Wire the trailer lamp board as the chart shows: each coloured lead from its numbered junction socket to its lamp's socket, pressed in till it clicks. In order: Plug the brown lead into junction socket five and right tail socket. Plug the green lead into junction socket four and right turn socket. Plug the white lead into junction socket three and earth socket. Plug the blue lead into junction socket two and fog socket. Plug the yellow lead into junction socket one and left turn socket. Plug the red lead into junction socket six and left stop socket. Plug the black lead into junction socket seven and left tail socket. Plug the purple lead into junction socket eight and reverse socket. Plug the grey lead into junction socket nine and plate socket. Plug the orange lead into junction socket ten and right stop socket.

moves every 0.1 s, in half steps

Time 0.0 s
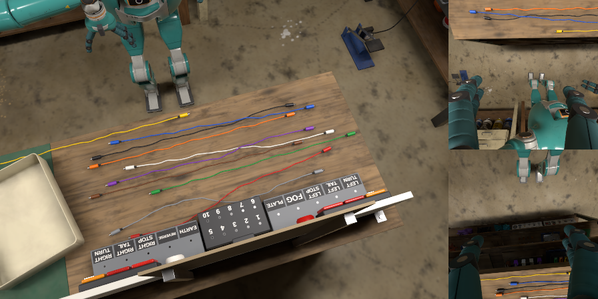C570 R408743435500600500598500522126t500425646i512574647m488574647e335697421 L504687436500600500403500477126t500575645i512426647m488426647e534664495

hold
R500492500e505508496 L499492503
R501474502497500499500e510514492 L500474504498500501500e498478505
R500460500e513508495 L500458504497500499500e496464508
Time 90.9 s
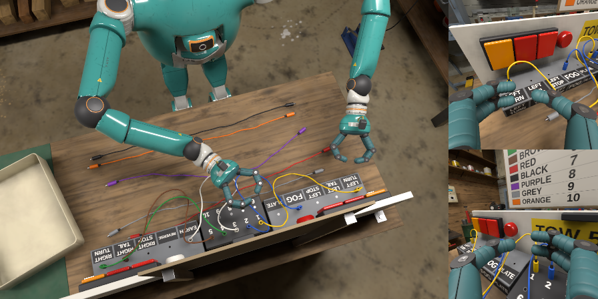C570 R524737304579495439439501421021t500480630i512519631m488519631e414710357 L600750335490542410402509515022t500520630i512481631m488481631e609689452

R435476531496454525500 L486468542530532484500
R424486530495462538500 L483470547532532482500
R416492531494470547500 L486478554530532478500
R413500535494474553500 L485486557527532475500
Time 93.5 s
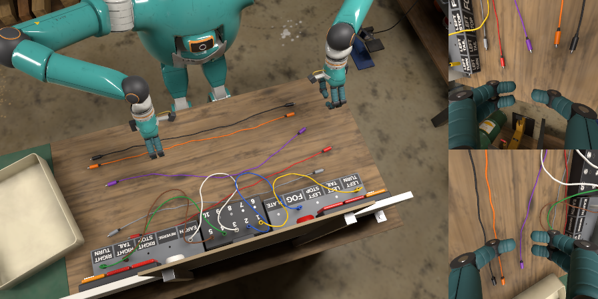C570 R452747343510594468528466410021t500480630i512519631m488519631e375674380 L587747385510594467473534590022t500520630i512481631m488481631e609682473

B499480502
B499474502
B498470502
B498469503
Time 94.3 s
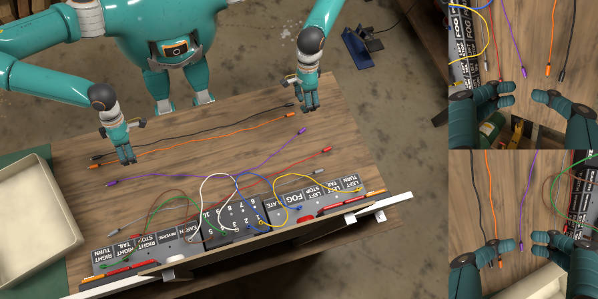C570 R432747338511594468529466411021t500480630i512519631m488519631e354674374 L566746382511594468472534590022t500520630i512481631m488481631e587682469

B500492501
hold
hold
hold
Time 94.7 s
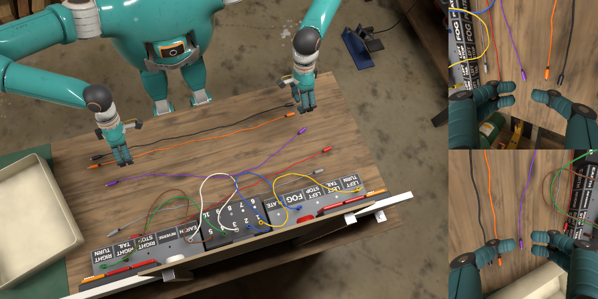C570 R430747337511594468530466411021t500480630i512519631m488519631e353674373 L564747381511594468471534590022t500520630i512481631m488481631e585682469

hold
R497500499
hold
hold
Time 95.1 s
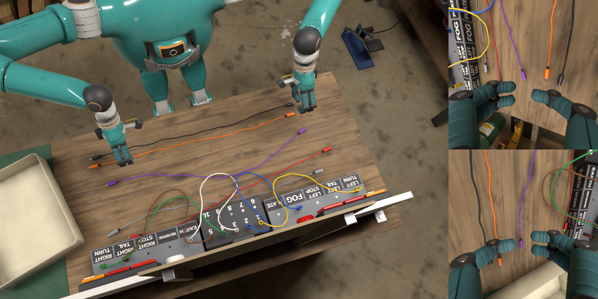C570 R430747337511594468530466411021t500480630i512519631m488519631e353674373 L564747381511594468471534590022t500520630i512481631m488481631e585682469

R502500493t500499500i500501500m500501500 L505502496
R503500486503502501500t500490501i500510500m500509500 L507504491503498501500
R507500478505502502500t500484503i500518506m500518506 L512506485506498500500
R510498471506502504500t500482510i500522515m500522515 L516506481506498500500
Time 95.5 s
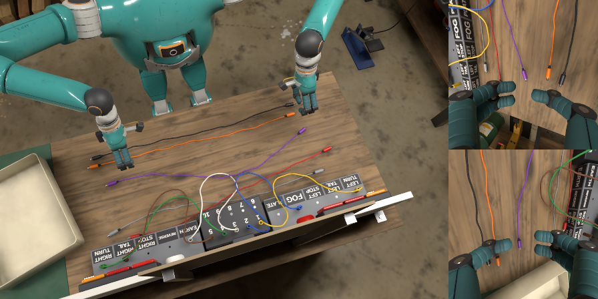C570 R430747335510595469529468410038t500472631i512527633m488527632e354674371 L566747380511595470470532590022t500520630i512481631m488481631e585681467

R510498464506502504500t500477514i500524514m500525514 L520508478507496502500
R511500460506502504500t500474511i500527508m500527508 L523510475509496501500
R512500457506502504500t500476506m500517503 L523510475509496501500
R512500457508504504500i500514500m500514500 L523512475509496501500
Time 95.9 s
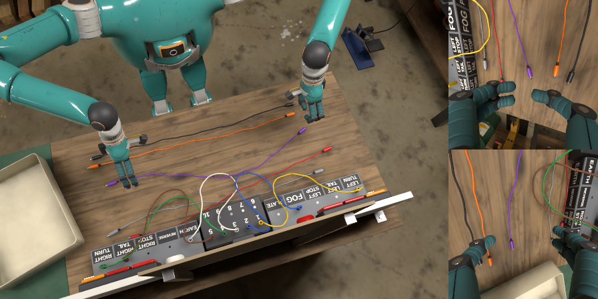C570 R433746326506596474529473408099t500442646i512558647m488558647e361674367 L570749375511596476468526591022t500520630i512481631m488481631e584680459

R513500459508504504500t500491500m500507500 L523512475507496502500
R511500460506502504500 L523512475507496502500
R511500462505502502500e533498486 L523510476507496502500
R510500462507502502500 L521512477507496502500
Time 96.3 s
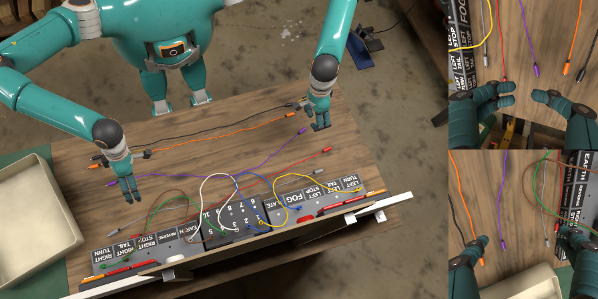C570 R435747318503598479527479406114t500433646i512565647m488565646e368675363 L575752369510598482464520591022t500520630i512481631m488481631e583679452

R510502464507502502500 L521514477507496502500
R509504467507502502500 L520514478505496502500
R509506467507502502500 L520514478505496502500
R509506467508502504500 L520514480505496502500e491500469
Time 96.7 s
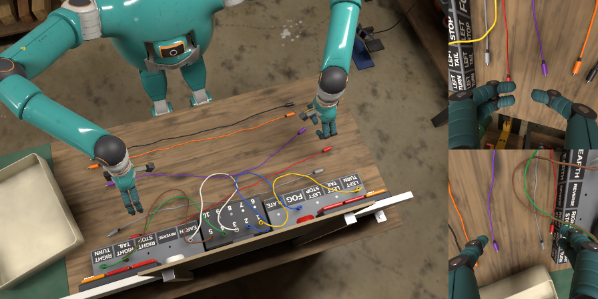C570 R437747310502599485526485405115t500433646i512565647m488565646e375677360 L580755365509599487461515591022t500520630i512481631m488481631e581680445

R508510469508500504500 L518516480507498502500e489502466
R507510472507500502500 L518516480505498502500e490504467
R505514473509500501500 L516518481506496504500
R505512475509500501500 L517516483506496504500
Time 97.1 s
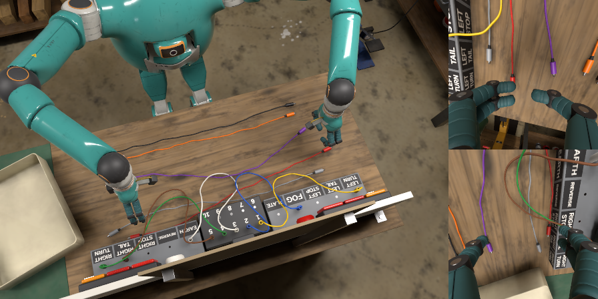C570 R439749304500600491526491404115t500433646i512565647m488565646e382680357 L584758361506599492459510591022t500520630i512481631m488481631e579681438

R506514476509500501500 L517518483505498502500
R507516478509500501500 L517518483505498502500
R505518479509500501500 L515518484506498504500
R504518482509500501500 L514520486504498505500
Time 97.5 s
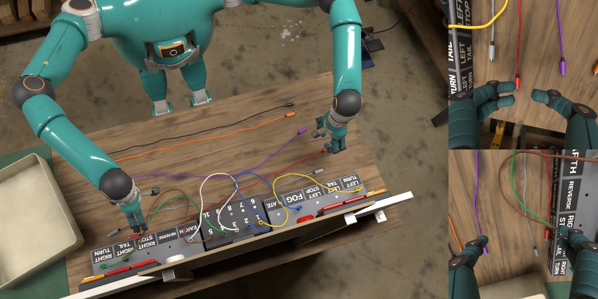C570 R440753300499600498526498404115t500433646i512565647m488565646e389685354 L587762357504600496457505590022t500520630i512481631m488481631e577684431

R505520483509500501500 L512522487504500505500
R503522486509500501500 L511522490504500505500
R503528490 L507524491503500503500
R502534493504500500500 L506524493503498501500
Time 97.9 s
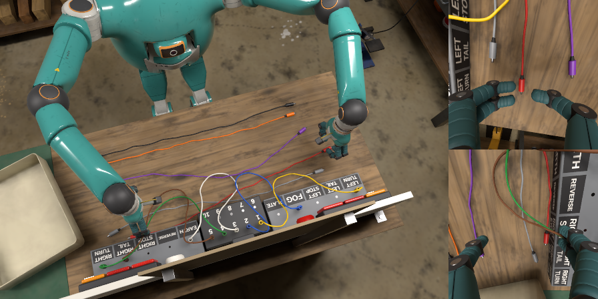C570 R441757297499600504526504404115t500433646i512565647m488565646e395691352 L589766355500600499457501590022t500520630i512481631m488481631e576688426

R501534497 L503520497
R500532500 L502514499500500500500
R498526501 L500508500
R498528501 L500508500
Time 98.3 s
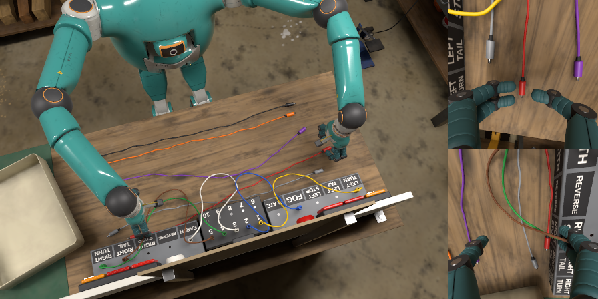C570 R441762296499600503526503403115t500433646i512565647m488565646e395693351 L590770355500600500456500590022t500520630i512481631m488481631e576690425

R498528501
R498526501507498502500m500501501
L500500496
Rm500502502
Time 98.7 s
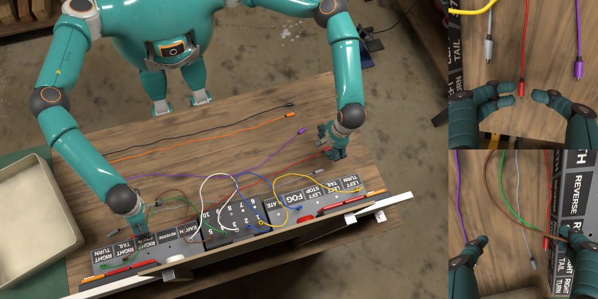C570 R441763296500600501526501403114t500433646i512565647m488564646e394693352 L590771355500600500456500590022t500520630i512481631m488481631e576691425

hold
hold
Rm500503501 L500500494
Rm500504500 L501498491
hold
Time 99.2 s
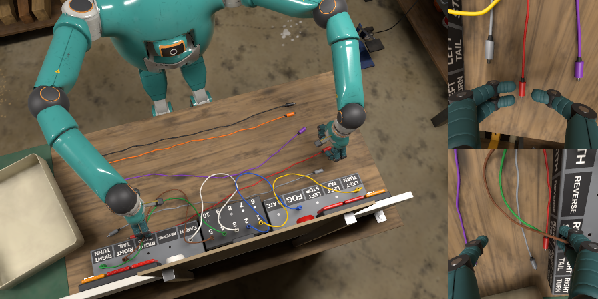C570 R441762296500600500526500403114t500433646i512565647m488564647e394693352 L590771355500600500456500590022t500520630i512481631m488481631e576691424

hold
R497522503510498503500i500501500m500505500
R495506504504494500500t500499500i500502500m500507500
R493488505502492499500t500497500i500504500m500509499
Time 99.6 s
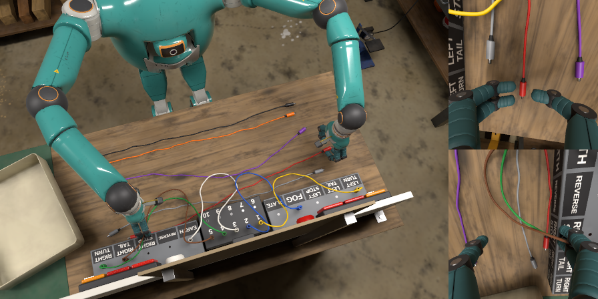C570 R441762296500600499527499404116t500433646i512566646m488566647e392692352 L590771354500600500456500590022t500520630i512481631m488481631e576691424

R493474511502494499500t500496500i500504500m500509499e488476507
R491462522t500496500i500504500m500507499
R484468538t500496500i500504500m500504499
R473482548t500497500m500501500 L500504500
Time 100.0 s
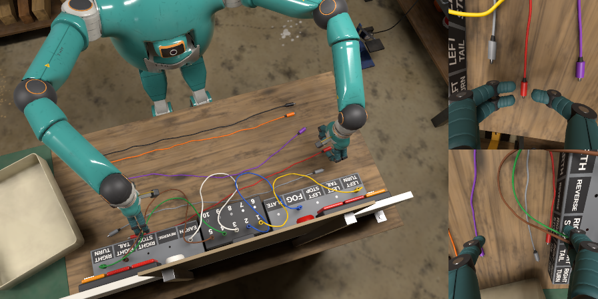C570 R439756301500600499530499404126t500427645i512572646m488576646e387686354 L590770354500600500456500590022t500520630i512481631m488481631e576690424

R461496544t500498500i500502500
R453510534t500499500m500499500
R452526509m500498501
R456536484
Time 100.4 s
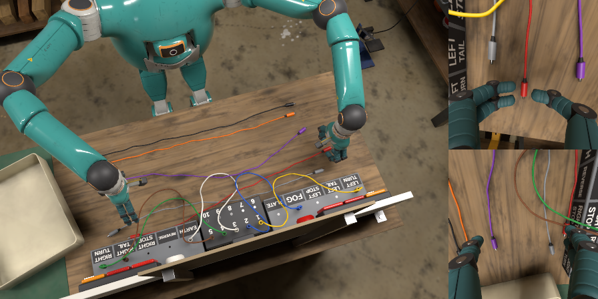C570 R429758307500600500530500404126t500425645i512574646m488575646e375685357 L590770354500600500456500590022t500520630i512481631m488481631e575690424

R476542469
R492540462m500499500
R502530471
R504518482
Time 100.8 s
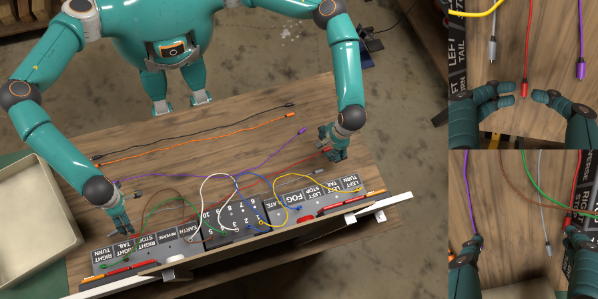C570 R426765301500600500530500404126t500425645i512574646m488574647e377690355 L590771354500600500456500590022t500520630i512481631m488481631e575690424

R503510490
hold
hold
hold
R498508494497500499500
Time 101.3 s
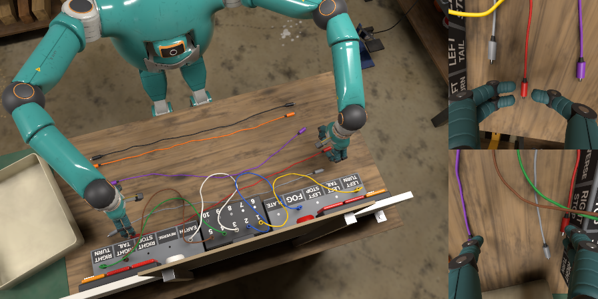C570 R427767299500600500530500404126t500425645i512574646m488574647e379691354 L590771354500600500456500590022t500520630i512481631m488481631e575690424

R498514488495500498500e500500500
R498518488
R501514491
R502512495
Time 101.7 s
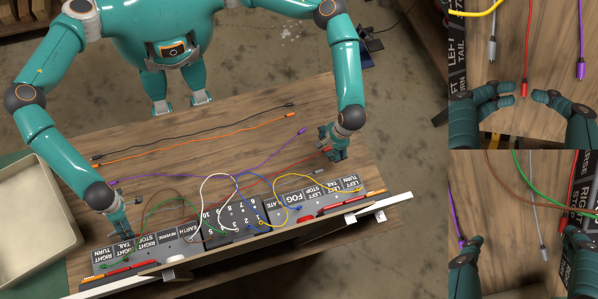C570 R426770297501600498530498404126t500425645i512573646m488573647e379692354 L590771354500600500456500590022t500520630i512481631m488481631e576691424

R503512497
L500502500
R500506500i500502500m500503499
R498504505
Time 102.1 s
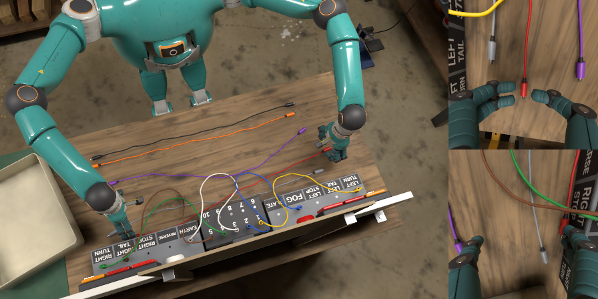C570 R427771297501600497530497404126t500425645i512573647m488572647e379693354 L590771354500600500456500590022t500520630i512481631m488481631e576691424

R497504510
R495506515i500501500
R494506517m500499500
R494506517i500498501m500499500
